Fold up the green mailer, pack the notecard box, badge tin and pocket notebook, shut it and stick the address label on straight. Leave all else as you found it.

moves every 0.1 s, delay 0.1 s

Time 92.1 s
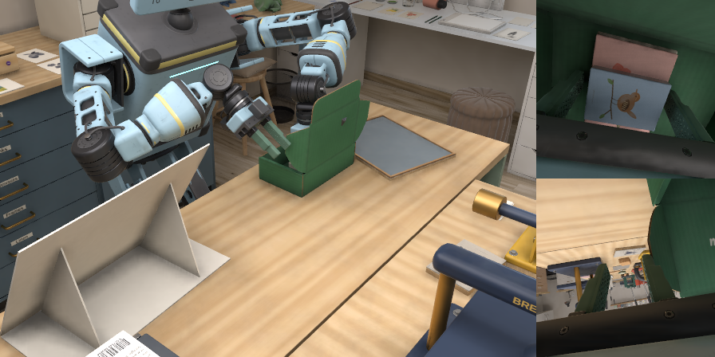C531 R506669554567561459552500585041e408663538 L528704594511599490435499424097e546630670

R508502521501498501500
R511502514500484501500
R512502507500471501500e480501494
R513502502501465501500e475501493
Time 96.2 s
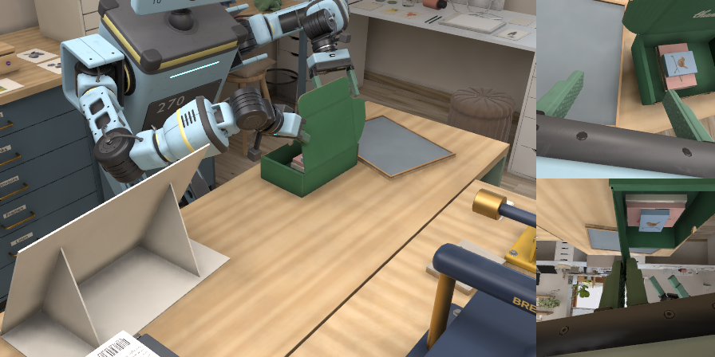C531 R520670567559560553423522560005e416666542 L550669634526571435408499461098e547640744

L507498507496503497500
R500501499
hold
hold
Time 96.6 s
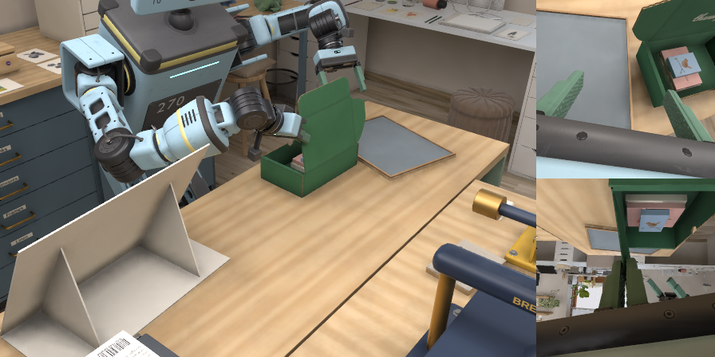C531 R520670567559561553423522560005e416666542 L552668635526568432407500464098e545643748

L501501500500500500500
L508501491498499499460
L522500475496497497460
L532500464494496496460e512488473
L535500461493496495465e512489472
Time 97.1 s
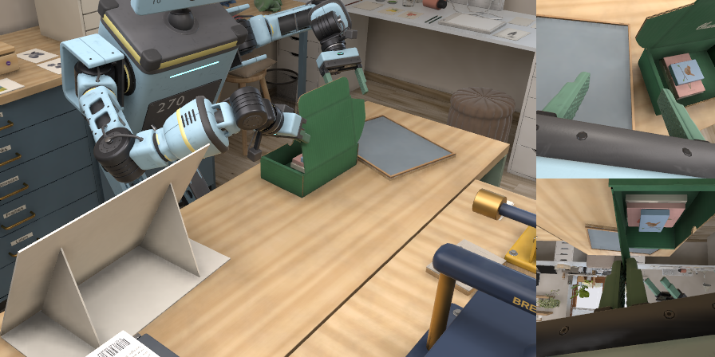C531 R520670567559561553423522560005e416666542 L558668629530565430408501462070e548641742

L531499462493496495500
L522499461494496496500
L509500472495496497500
L493502494497496499500
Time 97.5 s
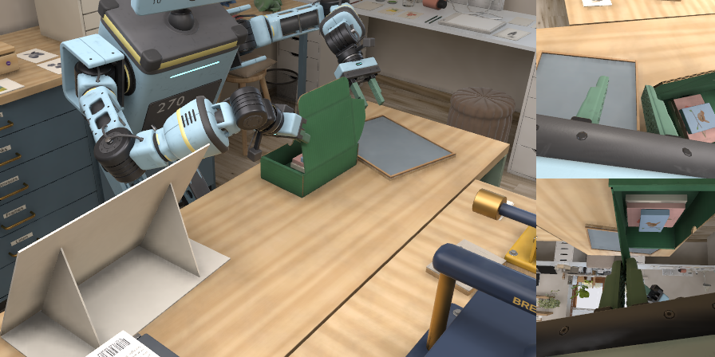C531 R520670567559561553423522560005e416666542 L569668613538556426410503456041e553638729

L482505508499494500500
L479506509499491501500
L478506504499490501500
L476505500500491501500
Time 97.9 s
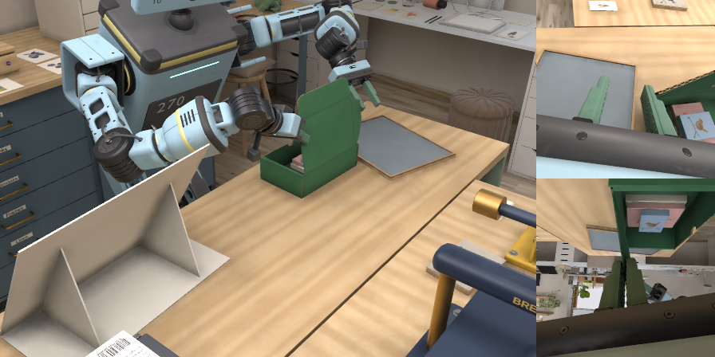C531 R519670567559561553424522561005e416666541 L562669616548554431417502444040e553639729

L476504496500494501500
L478502492e503492481
L483501489500509500500e500495494
L490501489501523499500
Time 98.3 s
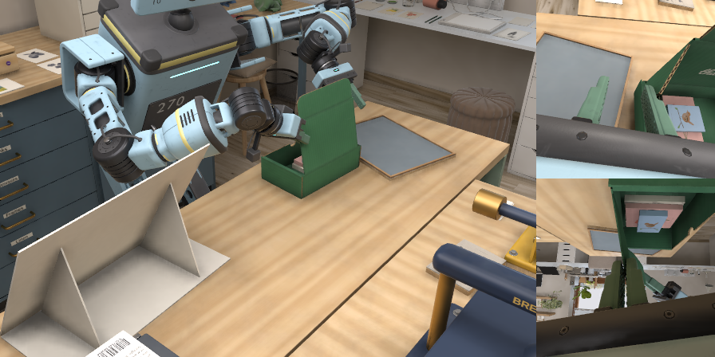C531 R519670566560561552424522561005e416666541 L554671614550555433419502441041e554637723

R501501503 L496500490502530499500
L498499490502529499500e496499516
L498499489501527499500e497495508
L498499489501525499500e499495502
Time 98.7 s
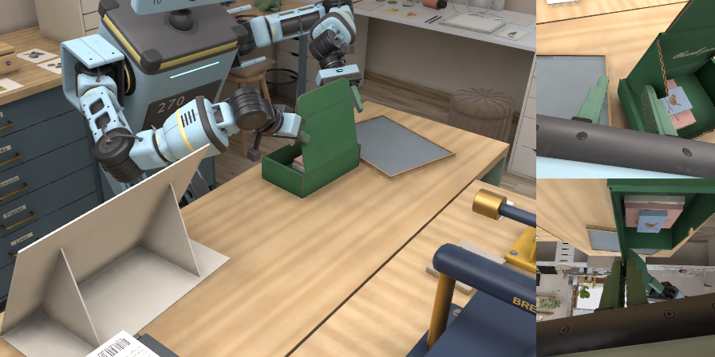C531 R520670567559561553423522560005e416666542 L552671609517557419402505483041e553637729

L499499490501523499500e501498496
L498498489501522499500e503502491
L498498489501522498500e505510488
L497498489501524498500e508520482
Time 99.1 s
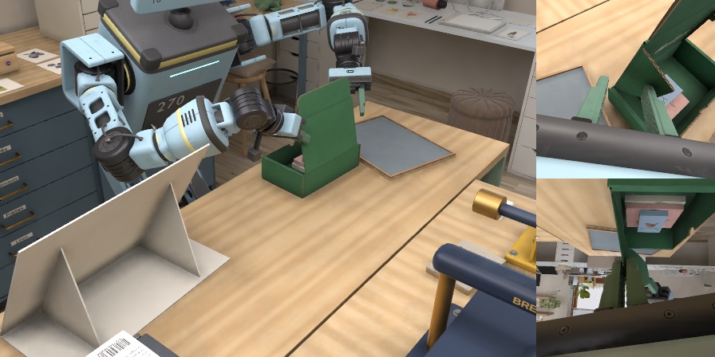C531 R520670567559561553424522560005e416666542 L552670605494558419401506511042e554638726

L497498488501526499500e509521475
L495498487500523500500e506515473
L490500486500515500500
L490499487500507499500
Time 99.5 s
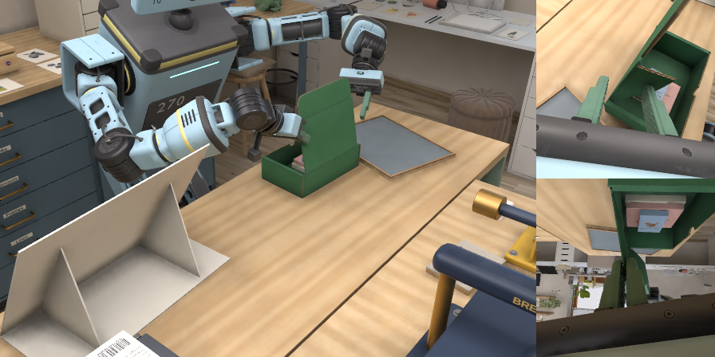C531 R520670567559561553423522560005e416666542 L551669600469559425410508543042e556644716

L493501493
hold
hold
hold
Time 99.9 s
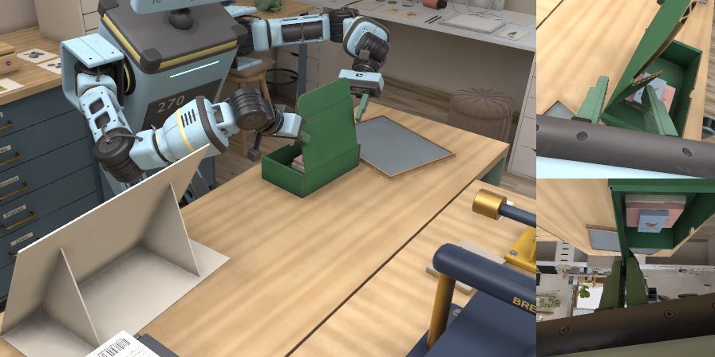C531 R520670567559561553423522560005e416666542 L548669598467559427412508547042e557644714

L500500500500500500460
L500500500500500500460
L501500499500500500460
L501501499
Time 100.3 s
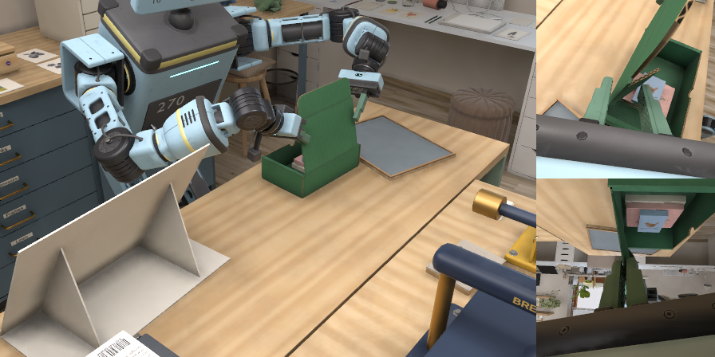C531 R520670567559561553423522560005e416666542 L549669598467559427412509547019e557644714

hold
hold
hold
hold
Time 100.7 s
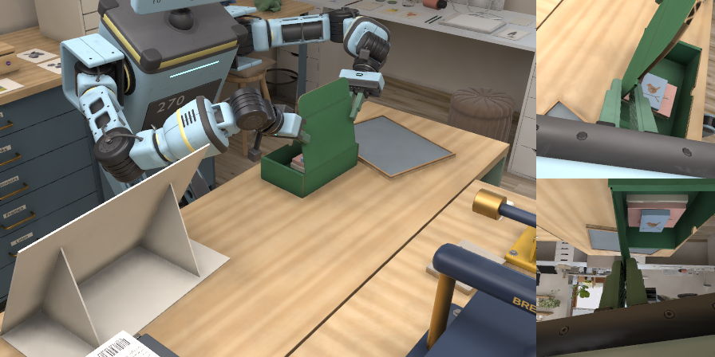C531 R520670567559561553423522560005e416666542 L549669598466559427413509548012e557645714

L499501499500498501531
hold
L500501499
hold
hold
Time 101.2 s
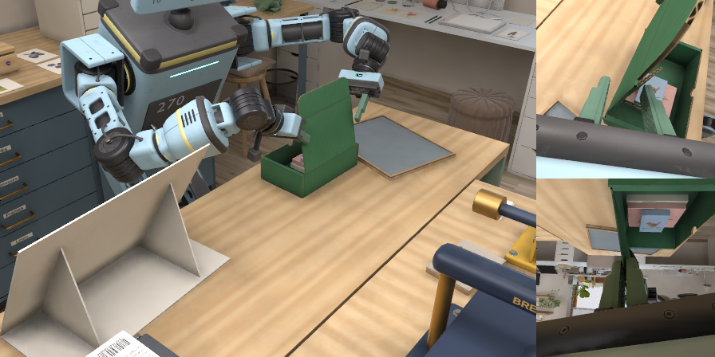C531 R520670567559561553423522560005e416666542 L548669598467559427412509547043e557645714

hold
L504494506500498495500
L512481520499495485500
L513470529498492475500
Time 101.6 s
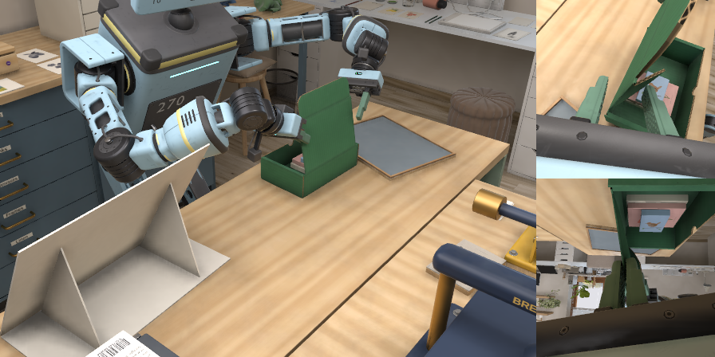C531 R520670567559561553423522560005e416666542 L552664603479562425412522542043e556642718

L503467529498490469500
L492466523497489465500
L487466518497488464500
L485467507497489465500e495475496
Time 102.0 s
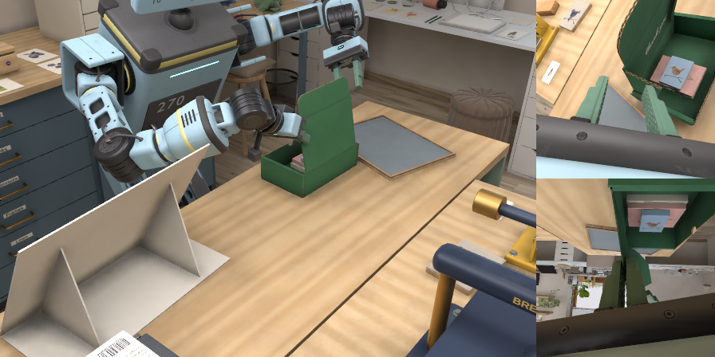C531 R520670567559561553423523560005e416666542 L548651612518560422425560529043e552634729

L483470490498490467500
L482472474498490469500
L481473463497491471500e498474431
L480475458497491472500e492476425
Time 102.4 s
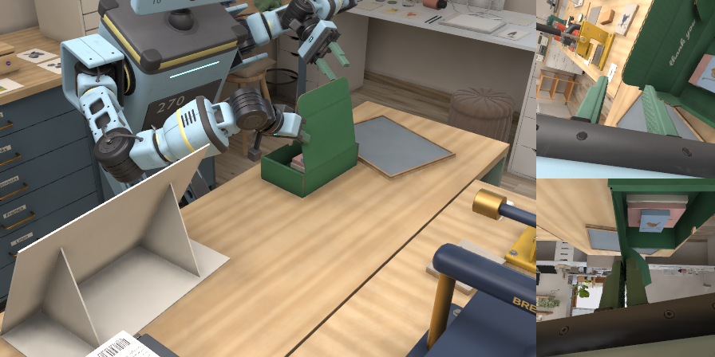C531 R520670567559561553423522560005e416666542 L541639603553541426457589518043e551621710

L480477457498491472500e482474424
L478481456498493476500e475476430
L476488455498496486500e474483440
L477498458499498494500
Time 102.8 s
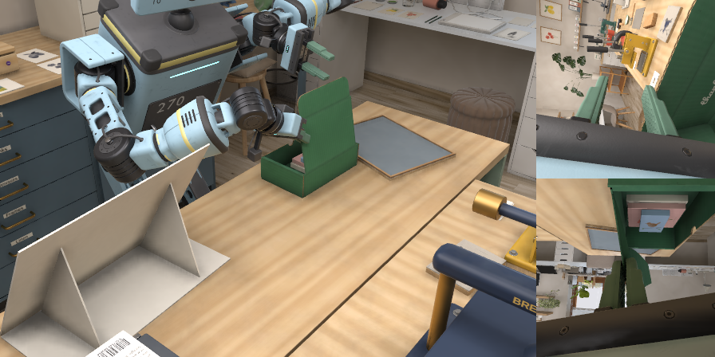C531 R520670567559561553423522560005e416666542 L531631584570519431486598512043e542611680

L479507463
L481513476
L483512496
L485511510
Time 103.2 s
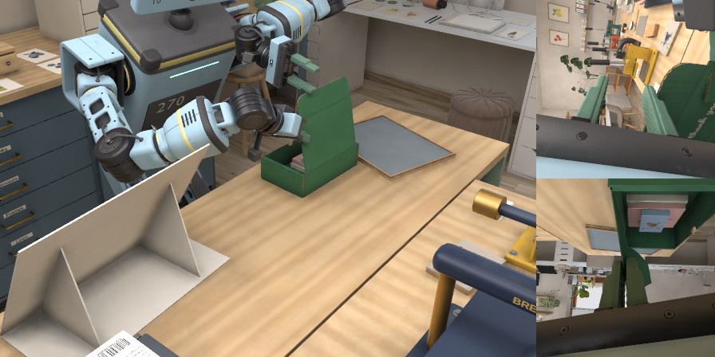C531 R520670567559561553423522560005e416666542 L522635575571517432487599512042e536612666

L487513513
L489517511501500501500e499501497
L491521509503500503500
L493525506506501505500
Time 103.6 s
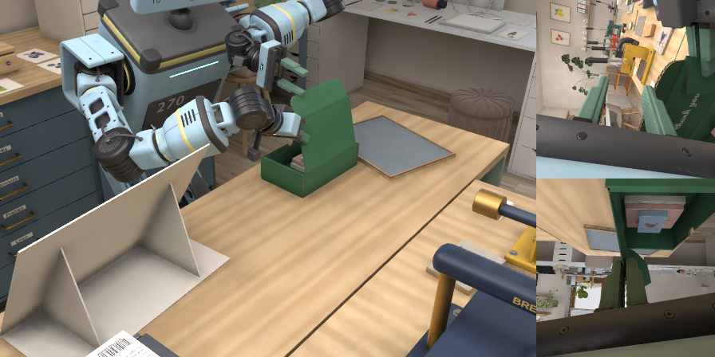C531 R519670568559561553423522559005e416666542 L517640580571518432487598512041e536613665

L498528502509501508500
L502526499510500510500
L504518497511500511500
L505514497511500511500
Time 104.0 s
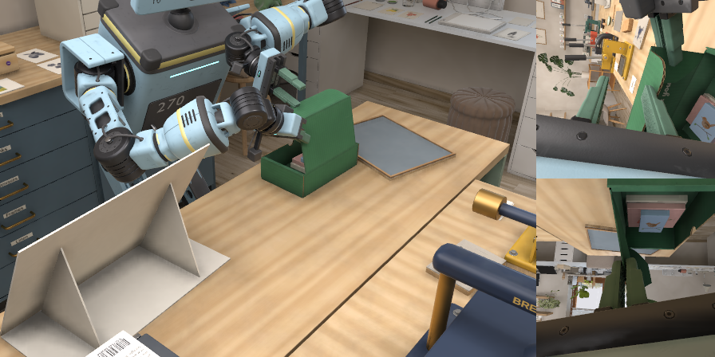C531 R520670567559561553423522560005e416666542 L517648580567535435475594524042e537616665

L505512496510500511500
L505512496511500511500e503502503
L505511496511500511500
L505509496511500511500
